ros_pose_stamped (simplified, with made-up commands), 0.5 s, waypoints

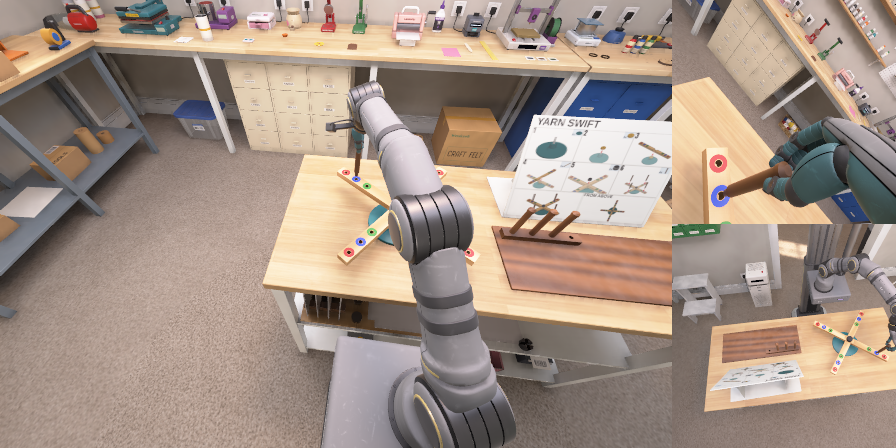R 640 191 197, 2 -5 -100, 100 6 2, 8, tips 13 29 105, 20 50 105, 5 49 106. Base. Head 8 52. Camera 14 170 643, 61 8 -79, 14 -99 0
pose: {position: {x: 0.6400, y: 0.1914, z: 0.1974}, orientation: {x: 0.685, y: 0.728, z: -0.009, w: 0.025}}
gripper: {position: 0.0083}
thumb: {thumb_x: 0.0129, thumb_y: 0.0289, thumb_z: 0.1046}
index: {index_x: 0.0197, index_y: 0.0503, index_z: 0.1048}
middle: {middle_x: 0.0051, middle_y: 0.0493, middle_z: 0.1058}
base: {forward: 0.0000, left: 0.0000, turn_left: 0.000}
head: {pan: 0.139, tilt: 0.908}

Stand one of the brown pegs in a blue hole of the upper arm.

pose: {position: {x: 0.6397, y: 0.1922, z: 0.1742}, orientation: {x: 0.685, y: 0.728, z: -0.018, w: 0.029}}
gripper: {position: 0.0000}
thumb: {thumb_x: 0.0126, thumb_y: 0.0409, thumb_z: 0.1006}
index: {index_x: 0.0188, index_y: 0.0454, index_z: 0.1030}
middle: {middle_x: 0.0048, middle_y: 0.0423, middle_z: 0.1028}
base: {forward: 0.0000, left: -0.0002, turn_left: 0.000}
